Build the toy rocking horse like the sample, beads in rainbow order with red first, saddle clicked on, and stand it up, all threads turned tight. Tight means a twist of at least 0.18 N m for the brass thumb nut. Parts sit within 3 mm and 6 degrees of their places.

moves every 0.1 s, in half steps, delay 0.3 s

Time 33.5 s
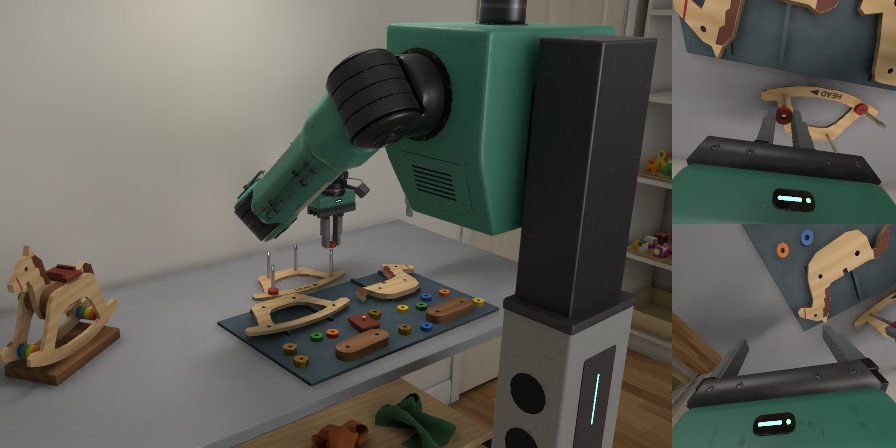C518 R560627666500600499405500469110e643532679 L499648661499600500423499437022e470599573

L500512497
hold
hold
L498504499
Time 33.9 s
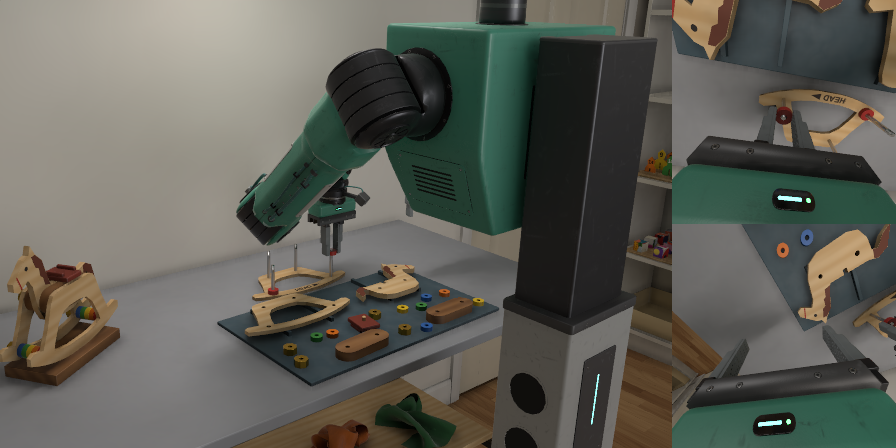C518 R560627666500600500405500469110e643532679 L499651661499600500422499437022e470600572

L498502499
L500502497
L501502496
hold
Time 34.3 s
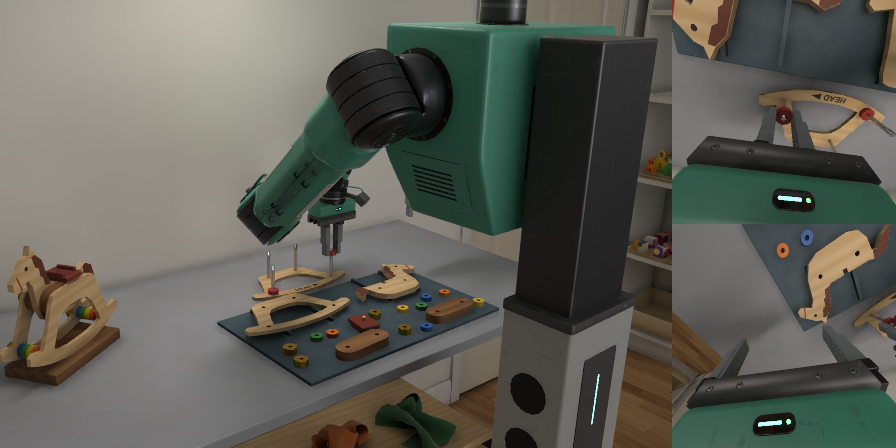C518 R560627666500600499405500469110e643532679 L499651661499600500422499437022e470600572

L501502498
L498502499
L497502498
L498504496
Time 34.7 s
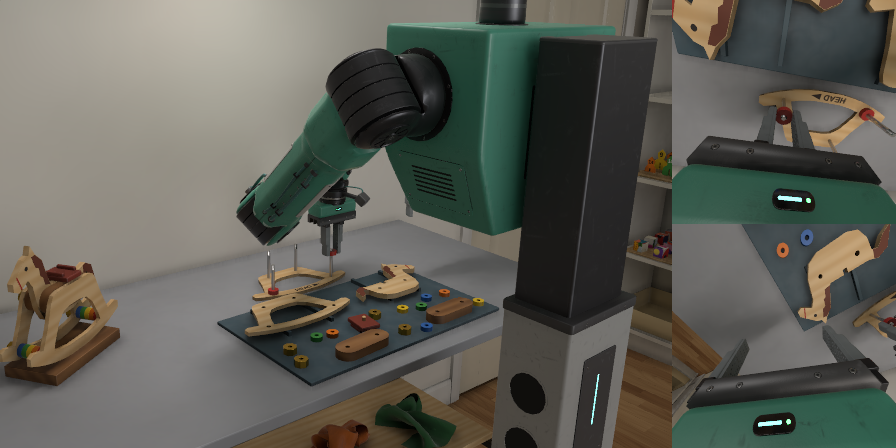C518 R560627666500600500405500469110e643532679 L499651661499600500423499437022e470600572

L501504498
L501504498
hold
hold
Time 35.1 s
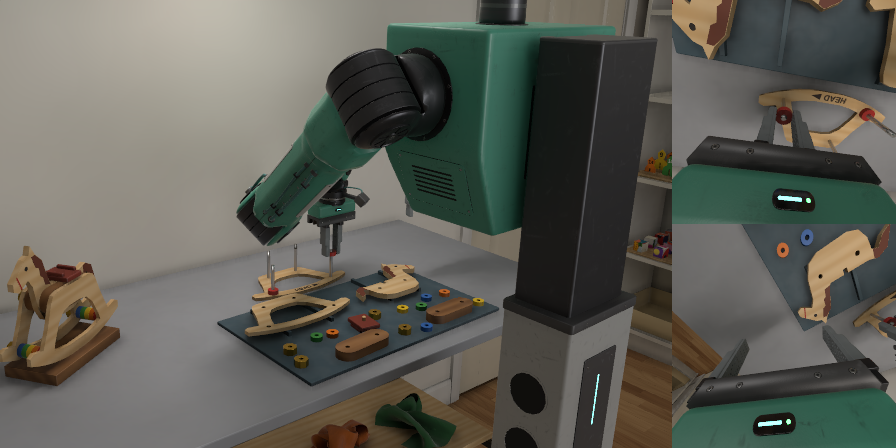C518 R560627666500600499405500469110e643532679 L499652661499600500422499437022e470600572

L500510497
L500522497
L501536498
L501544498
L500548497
